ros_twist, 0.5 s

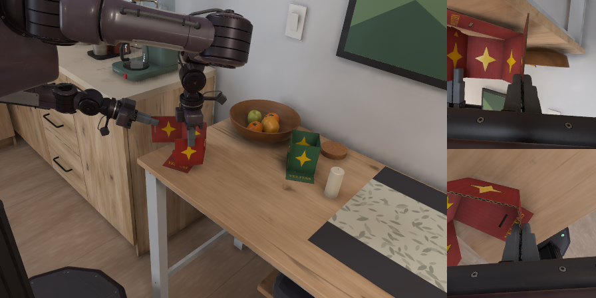R 427 -251 922, 0 0 -100, -65 -76 0, 1. L 455 -76 917, 64 -69 -34, 74 67 0, 2. Base. Camera -316 -830 1515, 71 44 -55, 56 -82 7

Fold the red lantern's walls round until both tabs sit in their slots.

right_twist: {linear: {x: 0.016, y: 0.066, z: 0.001}, angular: {x: 0.01, y: -0.01, z: -1.06}}
right_gripper: {position: 0.000}
left_twist: {linear: {x: -0.014, y: -0.015, z: -0.001}, angular: {x: 0.00, y: 0.01, z: 0.23}}
left_gripper: {position: 0.000}
cmd_vel: {linear: {x: 0.000, y: 0.000}, angular: {z: 0.000}}
